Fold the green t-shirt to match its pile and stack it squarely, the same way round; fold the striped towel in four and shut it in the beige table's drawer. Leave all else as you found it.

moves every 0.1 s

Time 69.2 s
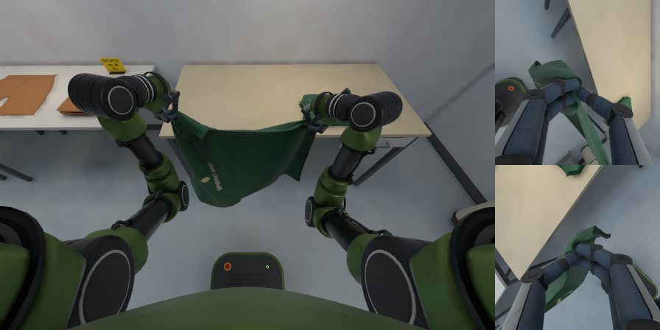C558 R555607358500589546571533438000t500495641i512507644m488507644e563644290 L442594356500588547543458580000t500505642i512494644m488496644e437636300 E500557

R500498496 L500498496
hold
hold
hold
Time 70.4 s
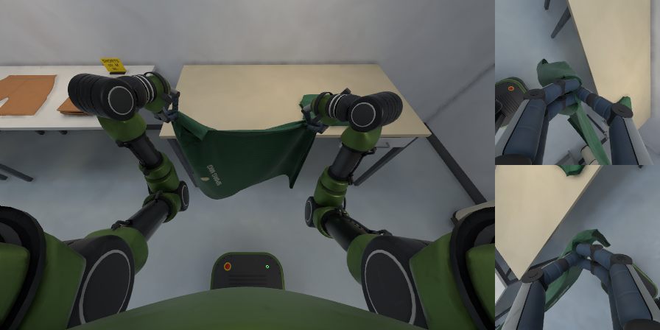C558 R555607358500589546571533438000t500495641i512507644m488507644e563644291 L442594357500588547543458580000t500505642i512494644m488496644e437636301 E500557

hold
hold
hold
hold
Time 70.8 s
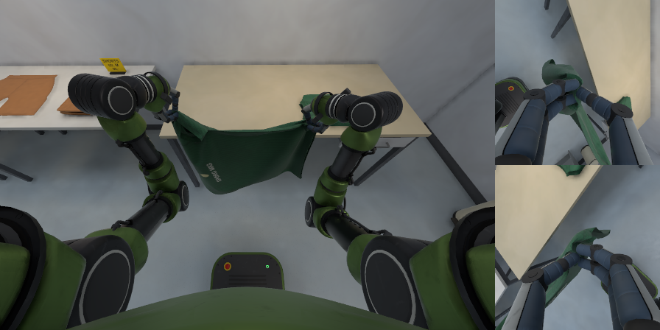C558 R555607358500589546571533438000t500495641i512507644m488507644e563644291 L442594357500588547543458580000t500505642i512494644m488496644e437636301 E500557

hold
hold
hold
hold
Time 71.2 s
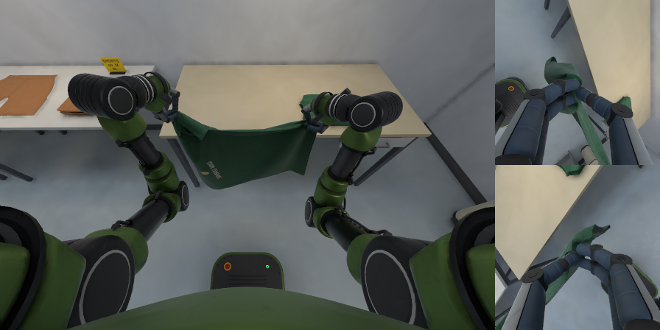C558 R555607358500589546571533438000t500495641i512507644m488507644e563644291 L442594357500588547543458580000t500505642i512494644m488496644e437636301 E500557

hold
hold
hold
hold
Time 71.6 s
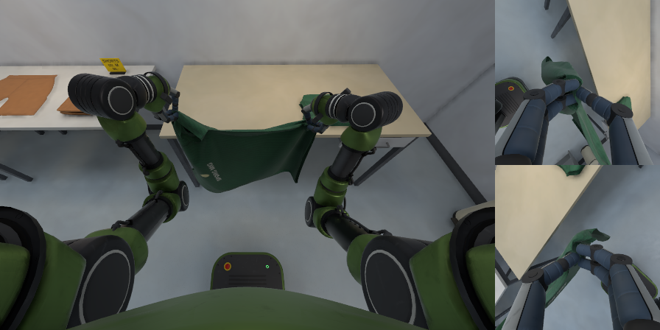C558 R555607358500589546571533438000t500495641i512507644m488507644e563644291 L442594357500588547543458580000t500505642i512494644m488496644e437636301 E500557

hold
hold
hold
hold
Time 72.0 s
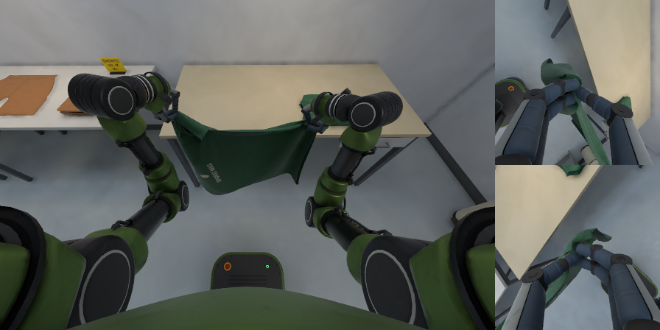C558 R555607358500589546571533438000t500495641i512507644m488507644e563644291 L442594357500588547543458580000t500505642i512494644m488496644e437636301 E500557

hold
hold
hold
hold
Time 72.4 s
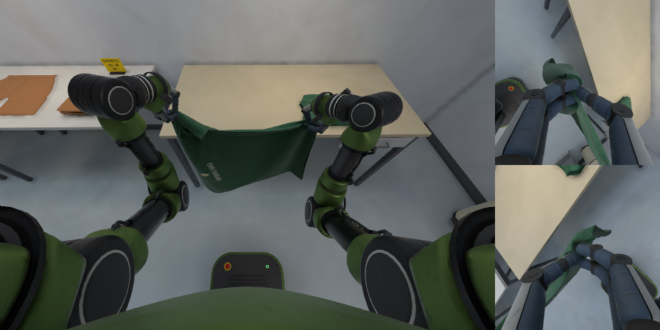C558 R555607358500589546571533438000t500495641i512507644m488507644e563644291 L442594357500588547543458580000t500505642i512494644m488496644e437636301 E500557

hold
hold
hold
hold
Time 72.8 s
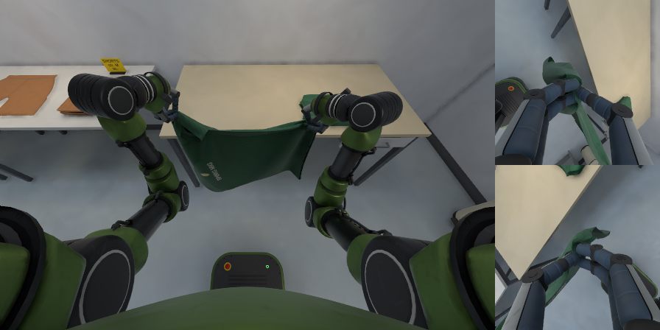C558 R555607358500589546571533438000t500495641i512507644m488507644e563644291 L442594357500588547543458580000t500505642i512494644m488496644e437636301 E500557

hold
hold
hold
hold
